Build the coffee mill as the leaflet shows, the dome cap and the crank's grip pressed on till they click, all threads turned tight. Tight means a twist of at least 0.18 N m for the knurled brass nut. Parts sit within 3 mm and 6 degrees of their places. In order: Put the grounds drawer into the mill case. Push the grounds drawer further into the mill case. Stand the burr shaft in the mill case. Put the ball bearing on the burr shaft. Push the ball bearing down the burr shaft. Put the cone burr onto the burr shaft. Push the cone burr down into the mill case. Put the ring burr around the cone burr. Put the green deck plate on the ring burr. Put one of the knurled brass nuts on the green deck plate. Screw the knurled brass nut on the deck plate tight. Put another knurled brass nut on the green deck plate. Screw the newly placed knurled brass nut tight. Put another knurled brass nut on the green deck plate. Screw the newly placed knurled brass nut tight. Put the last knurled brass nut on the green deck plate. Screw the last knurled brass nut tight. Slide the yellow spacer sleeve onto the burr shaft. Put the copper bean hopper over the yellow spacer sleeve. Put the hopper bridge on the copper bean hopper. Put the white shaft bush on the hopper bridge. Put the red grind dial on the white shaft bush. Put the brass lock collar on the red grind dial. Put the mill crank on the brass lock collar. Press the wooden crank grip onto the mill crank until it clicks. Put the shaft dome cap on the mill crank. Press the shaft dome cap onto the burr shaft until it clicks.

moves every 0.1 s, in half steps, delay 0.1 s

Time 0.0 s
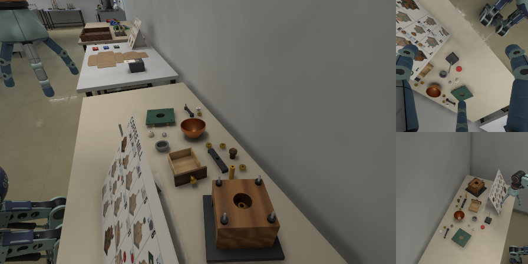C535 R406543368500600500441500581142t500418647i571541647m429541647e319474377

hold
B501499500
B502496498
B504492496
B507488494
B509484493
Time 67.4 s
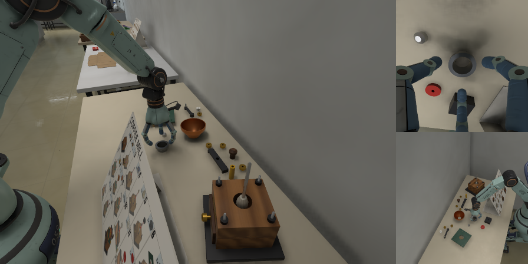C535 R461620411500600499511499401073t500455647i539522646m461522647e422496364

R502534499
R502526499502498499500t500505500i496498500m504498500
R499516498
Rt500505500i496498500m504498500
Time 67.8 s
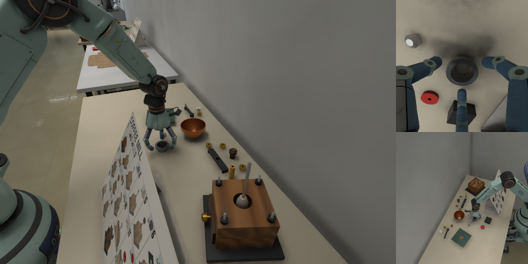C535 R461627411500600500512500401072t500456647i538522646m462522647e424499366

R500502500t500505500i496498500m504498500
Rt500505500i496498500m504497500
Rt500505500i496498500m504497500
Rt500505500i496498500m504497500
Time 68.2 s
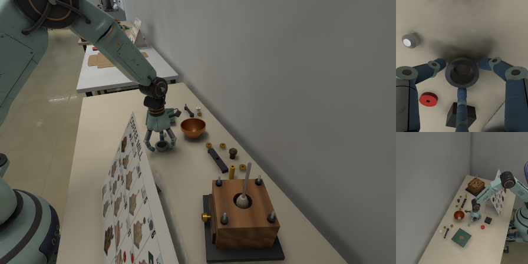C535 R461628411500600500512500401060t500463647i533519646m467519647e425500366

Rt500505500i496497500m505498500
Rt500501500i496497500m505498500
Rt500501500i499499500m501500500
Rt500505498i495497498m505497498
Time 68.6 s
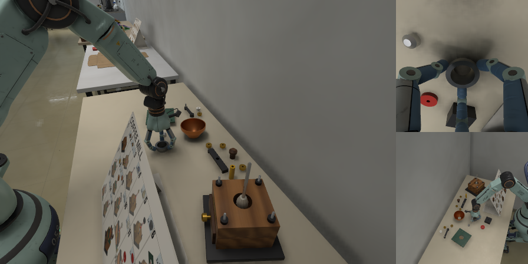C535 R461628411500600500512500401052t500467647i530518647m471517647e425500366

Rt500509497i491495497m509495497
Rt500511497i488494496m511493496
R500496500
R501476498t500509497
R506454492i489493496
R520432475
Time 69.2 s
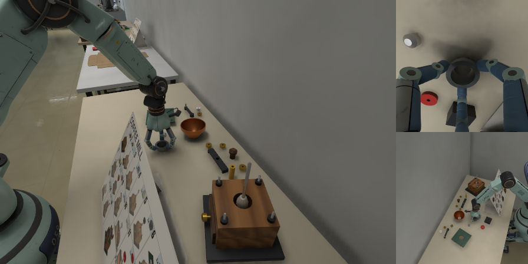C535 R461626411500600500512500401050t500468646i529518646m472517646e424499365

R536418458
R545416445
R549422438
R552426435
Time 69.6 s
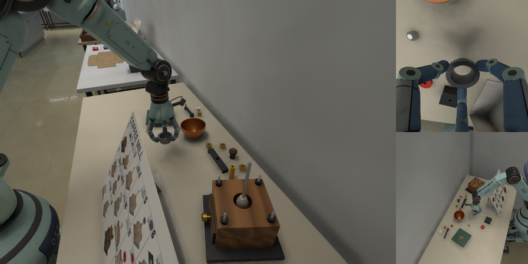C535 R468610403500600500512500401050t500468646i529517646m471516646e420491356

R554428434
R553430433
R555432430
R557434430
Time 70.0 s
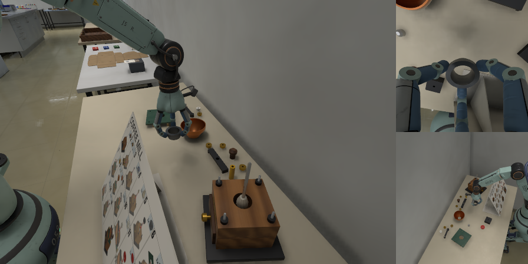C535 R479594388500600501512501401050t500468646i529517646m471516646e418486346

R555438430
R555440430
R557440430
R559440425
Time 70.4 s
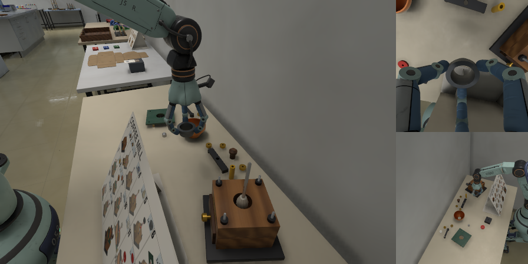C535 R491581373500600501512501401050t500468646i529517646m471516646e418484340

R559444423
R559448423
R561450422
R563454422
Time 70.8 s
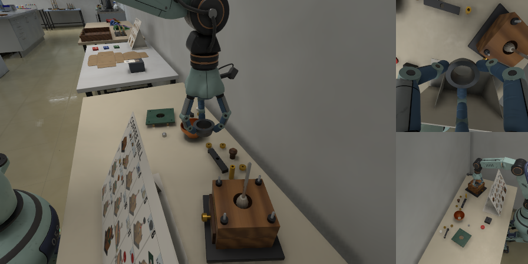C535 R504568357500600501512501401050t500468646i529517646m471516646e422486336

R562462420
R563472417
R563486422
R552510435499502498500
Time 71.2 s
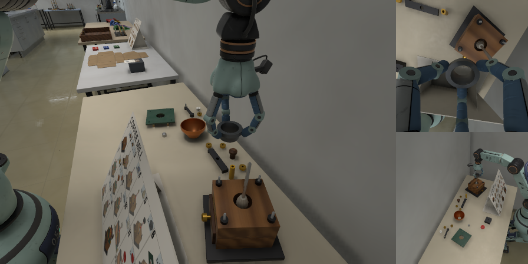C535 R518560339500600501512501401050t500468646i529517646m471516646e432492331

R536536452
R519556474
R506570492
R501574502
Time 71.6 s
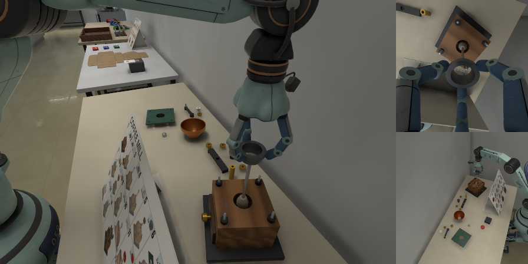C535 R527567328500600501511501401050t500468646i529517646m471516646e440498327

R499576502
R500576500
R500572500
R500558500
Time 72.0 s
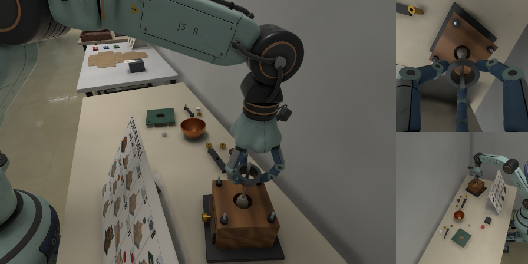C535 R527583328500600500511500401050t500468646i529517646m471516646e442500328

R498540501
R498520501
hold
hold
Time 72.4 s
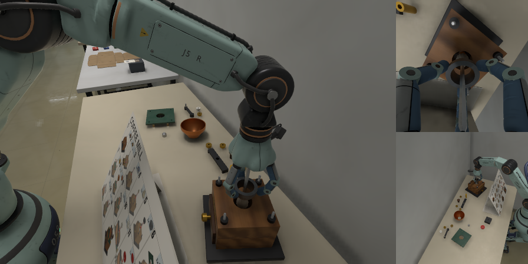C535 R526593328500600500511500401050t500468646i529517646m471516646e444502328

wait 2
R500506500
R500514500
R500514500
R500510500t500506498i492495497m508494497
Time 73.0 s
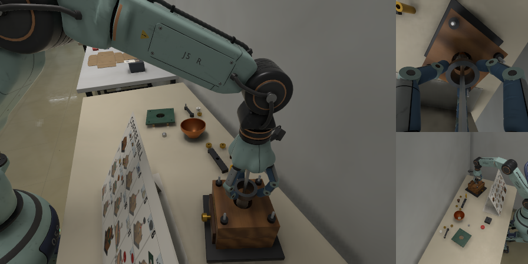C535 R526595328500600500511500401050t500468646i529517646m471516646e444502328

R500506500t500502499i497498499m503498499
R500504500t500499500i501501500m499501500
Rt500497500i503502500m497502500
Rt500495500i504503500m496503500
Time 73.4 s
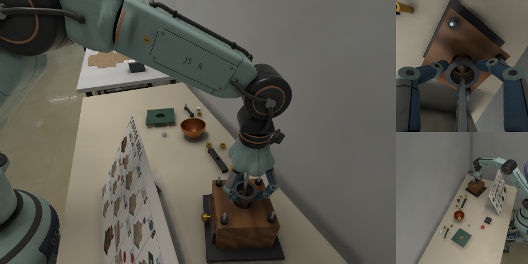C535 R526596328500600500511500401052t500467646i530518646m471517646e445503328

Rt500490500i507504500m492505500
Rm494504500
hold
hold
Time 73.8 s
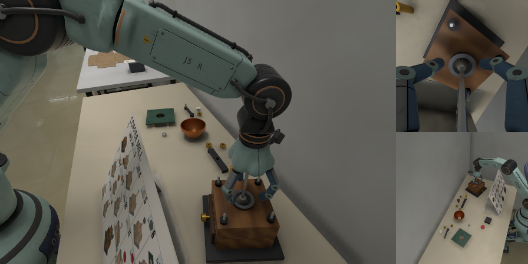C535 R526596328500600500511500401067t500458646i536521646m464521646e445503328

hold
hold
R500480506498496501500t500494500i506503500m494503500
R497458518498492501500t500482500i516509500m484509500
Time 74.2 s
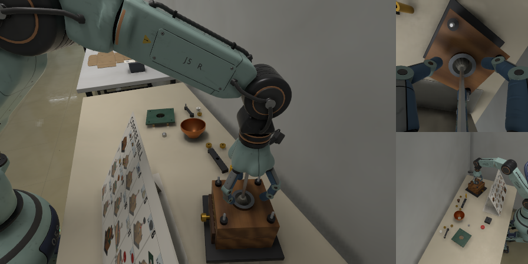C535 R526596328500600500511500401071t500456646i537522646m463522646e445503328

R486450544500488500500t500471500i525514500m475514500
R474456570500484500500t500468499i531517498m469518498
R463468588501482502500t500466492i533518490m468519490
R457480596501480502500t500476491
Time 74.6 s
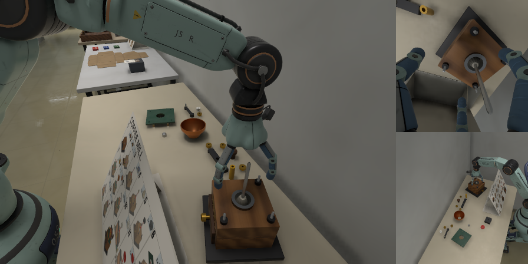C535 R523586339500600500522500402139t500422646i567539646m433539646e440499331

R452492595500476500500t500485492
R448498594500474500500i504503497
R446502595501472502500t500497498
R446506595501470502500t500501500
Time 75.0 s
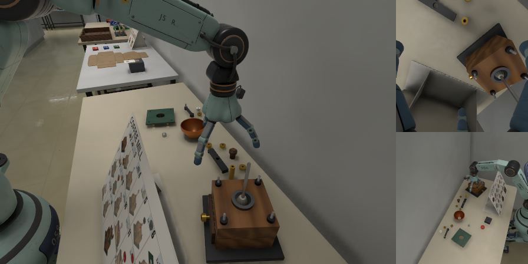C535 R512585360500600499539499408142t500402637i583548637m417548638e433494338

R447508590501470502500
R445510591502470501500
R445512591502470499500
R443514591500468500500
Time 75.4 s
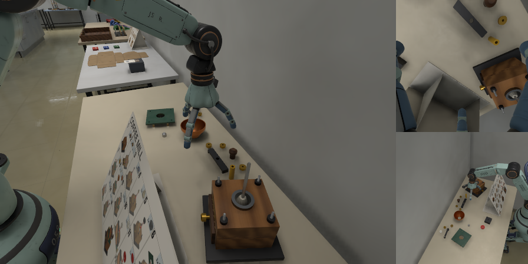C535 R500586380500600500559500419142t500404637i583548637m417549637e428492345

R444514587501466502500
R443518589501466502500
R444518587501468502500
R440518588502466501500
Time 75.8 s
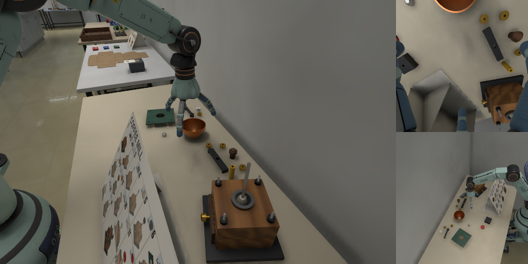C535 R487590400500600499578499437142t500404637i583548637m417549637e424492352

R443520585502466499500
R442522588500466500500
R440522588501466502500
R441522584502468501500
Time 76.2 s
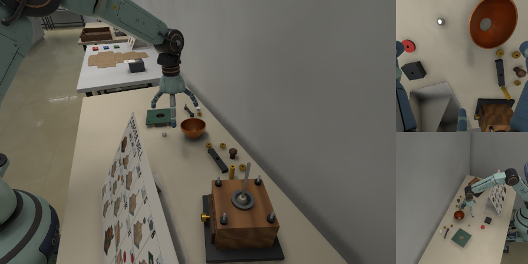C535 R475594419500600499591500459142t500404637i583548637m417549637e422494360

R440524586502468501500
R440526586500470500500
R441528584500472500500
R441530584502472501500
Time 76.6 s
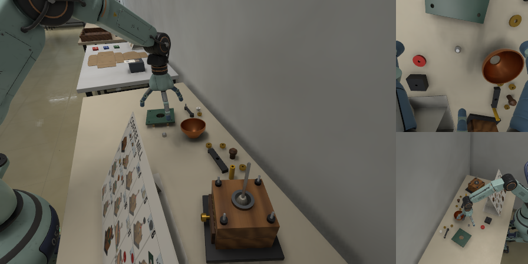C535 R461600437500600498598500481142t500404637i583548637m417549637e419499371

R440532582502474501500
R440536582502476499500
R442542581500476500500
R445548576501478502500
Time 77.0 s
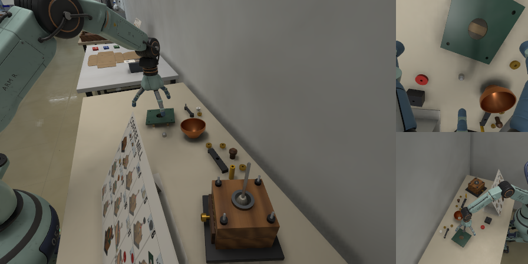C535 R448607455500600499600500501142t500404637i583548637m417549637e416507382

R453552561502482501500
R462556548502486499500
R479548529502490499500
R491536513502494499500
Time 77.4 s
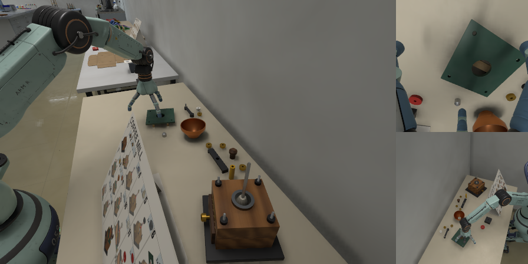C535 R439619468500600499599501514142t500404637i583548637m417549637e413518394

R499518504
R500506500
hold
hold
hold
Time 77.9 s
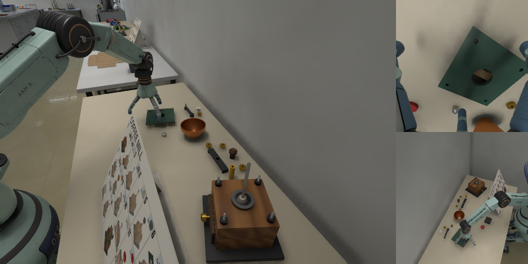C535 R439622469500600499599500515142t500404637i583548637m417549637e413521395

hold
R502518501
R505536503
R505540503
R502530499
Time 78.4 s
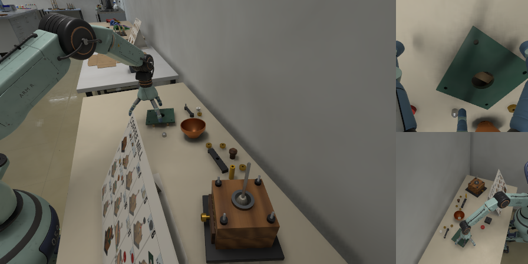C535 R439626469500600499599500515142t500404637i583548637m417549637e413523396

R499518498
R500506500
hold
Rt500506504i495497504m505497504
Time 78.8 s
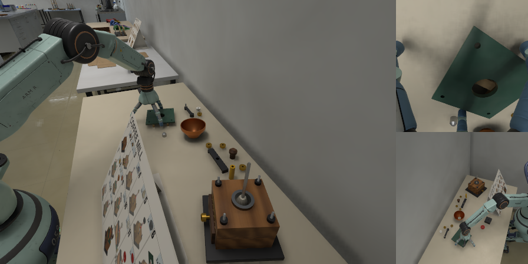C535 R440630469500600499599500515142t500404637i583548637m417549637e414526397

Rt500512508i490494508m510494508
Rm510494507
Rt500510505i490494506m510494506
Rt500508502i500500499m500500499
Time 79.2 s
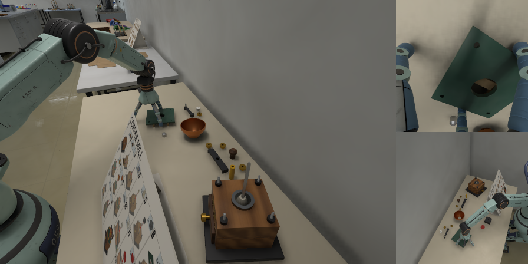C535 R440630469500600499599500515142t500415645i578545643m422545642e414526397

Rt500506501
Rt500504501
Rt500503500m500501500
Rt500503500i501501499m499501499
Rt500503500
Rt500501500
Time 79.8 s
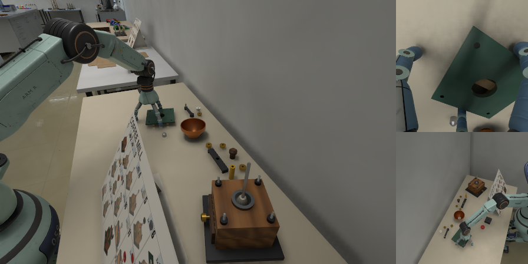C535 R440630469500600499599500515142t500425647i579546641m420546640e414526397

hold
Ri501501500m499501500
Rm499501499
Rt500498500m500501500
Rt500496500i491495504m508495504
Rt500494500i494497504m504498503
Rt500502500i490494505m506496504
Ri501501499m498501499
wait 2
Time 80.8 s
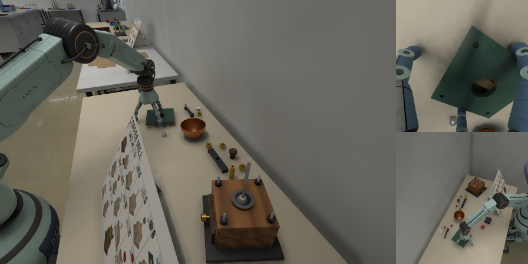C535 R440630469500600499599500515142t500425647i578544642m421545641e414526397

Rt500501500i501501499
Rt500497501i494497503m507496504
Rt500508504i479488509m522488510
Rt500519505i467481510m534481510
Rt500521504i465481509m536481509
hold
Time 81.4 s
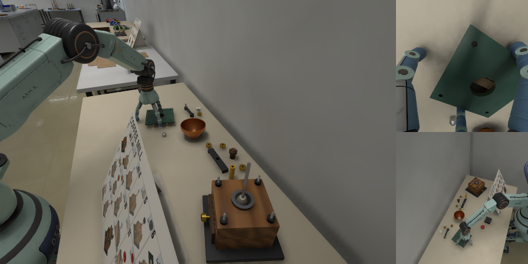C535 R440630469500600500599500515142t500433650i576539644m423540644e414526397

Rm535488508
Rt500504500i465490507
Rm535490507
hold
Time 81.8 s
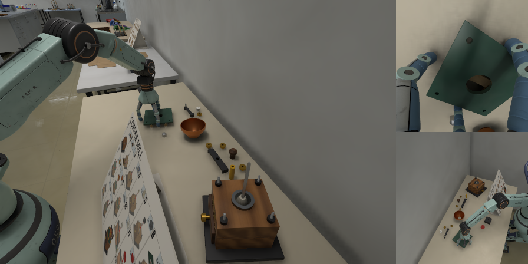C535 R440630469500600500599500515130t500446652i576533645m424533645e414525397

hold
hold
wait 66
R498484501
R499462498
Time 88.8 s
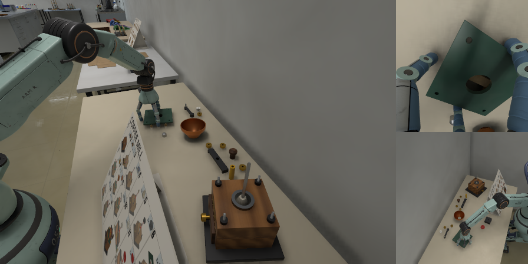C535 R440629469500600499599500515129t500447652i576532645m424532645e414525397

R507440488
R514428471500502500500
R527428449
R538432429499502498500
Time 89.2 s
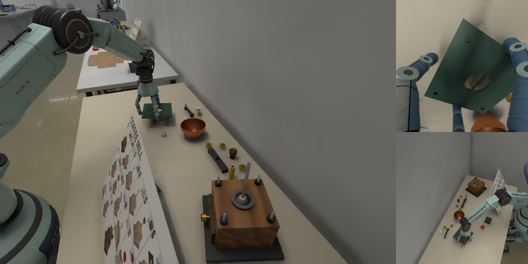C535 R442617465500600500599500515128t500447652i576530645m425530645e414518393

R545438418
R545442418499502496500
R546446416
R546448416499502498500
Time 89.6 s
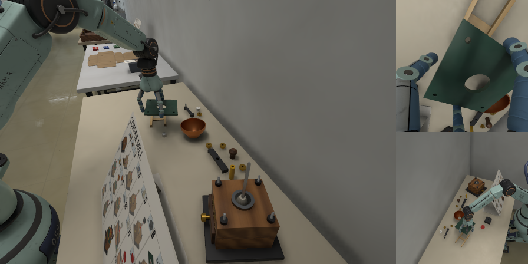C535 R451604447501600500599499513128t500447652i575530645m424530645e415504380

R548448415499502496500
R546450416499502496500
R546452416499502496500
R550452413499502496500
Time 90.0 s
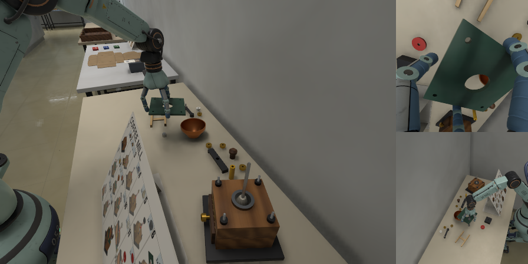C535 R461594429503600500599497512128t500447652i575530645m424530645e416494366

R548452415499502496500
R548452413499504496500
R548454413
R548456415499502496500
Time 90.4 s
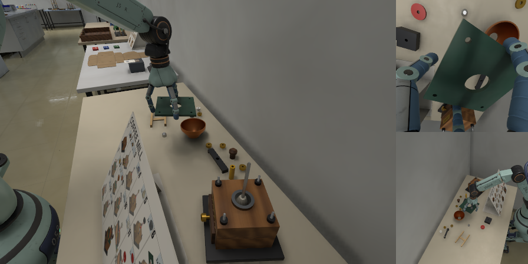C535 R472584410505600500599495510128t500447652i575530645m424530645e414487354

R550458415499502496500
R548458415499502496500
R548458415499502496500
R550460413499504496500
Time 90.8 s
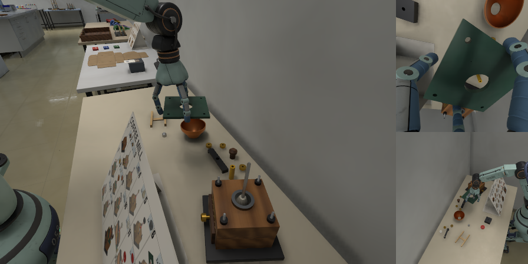C535 R483575391507600500599493509128t500447652i575530645m424530645e412483345

R550462413499504496500
R550464413499502496500
R551464410499502496500
R550468413499502496500
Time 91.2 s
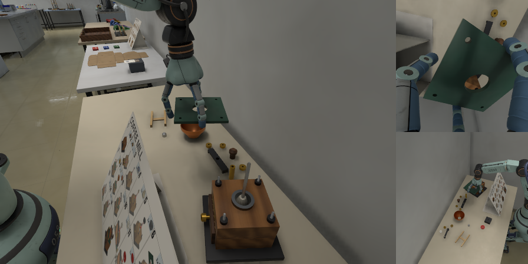C535 R494567372508600501599492507128t500447652i575530645m424530645e412481338

R550472413499502496500
R552474408499502496500
R552478408499502496500
R551484410499502496500
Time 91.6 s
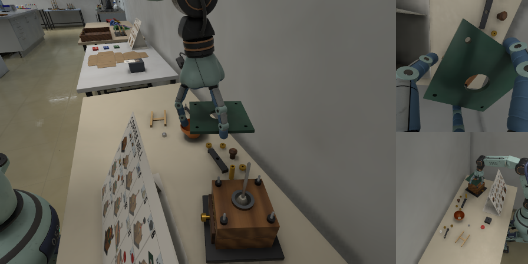C535 R505561352510599501599490505127t500447652i576530645m424530645e415482334

R552494406
R549508411499502496500
R541528426
R529548448
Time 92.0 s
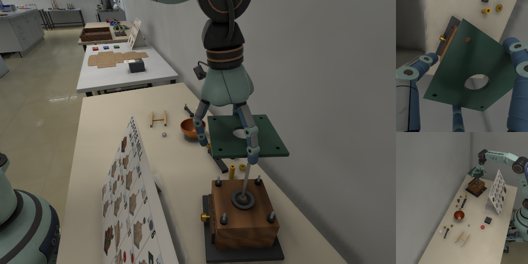C535 R516562333512599501599488504127t500447652i575530645m424530645e422485330

R514562475
R504568493
R498572501
R498572501
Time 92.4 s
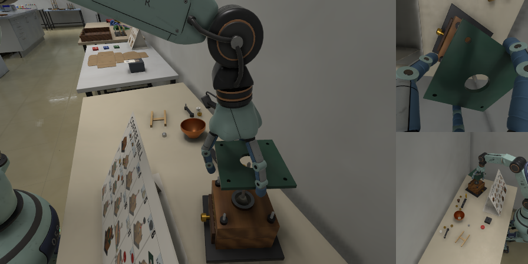C535 R519576328512599500599488504127t500447652i575530645m424530645e428488328

R500572500
R500566500
R498554501
R498536501
